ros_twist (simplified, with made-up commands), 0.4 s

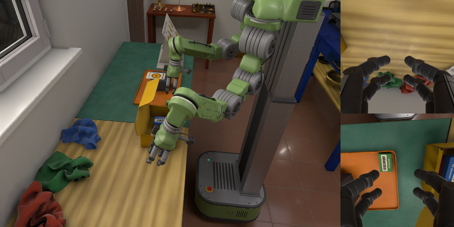R 426 -3 133, 9 0 -100, 3 100 1, 59, tips 18 -38 147, 18 37 147, -18 37 146, -18 -37 147. L 427 570 223, 36 -1 -93, 0 100 -1, 23, tips 19 20 147, 18 -20 146, -18 -20 147, -18 20 146. Base. Camera 328 1149 877, 7 -78 -62, -99 -10 2

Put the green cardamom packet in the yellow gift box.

right_twist: {linear: {x: -0.001, y: -0.064, z: -0.088}, angular: {x: 0.00, y: 0.00, z: -0.04}}
right_gripper: {position: 0.059}
right_thumb: {thumb_x: 0.000, thumb_y: 0.000, thumb_z: 0.000}
right_index: {index_x: 0.000, index_y: 0.000, index_z: 0.000}
right_middle: {middle_x: 0.000, middle_y: 0.000, middle_z: 0.000}
right_ring: {ring_x: 0.000, ring_y: 0.000, ring_z: 0.000}
left_twist: {linear: {x: -0.001, y: -0.001, z: 0.001}, angular: {x: 0.00, y: 0.00, z: 0.00}}
left_gripper: {position: 0.024}
left_thumb: {thumb_x: 0.000, thumb_y: 0.000, thumb_z: 0.000}
left_index: {index_x: 0.000, index_y: 0.000, index_z: 0.000}
left_middle: {middle_x: 0.000, middle_y: 0.000, middle_z: 0.000}
left_ring: {ring_x: 0.000, ring_y: 0.000, ring_z: 0.000}
cmd_vel: {linear: {x: 0.000, y: 0.000}, angular: {z: 0.000}}
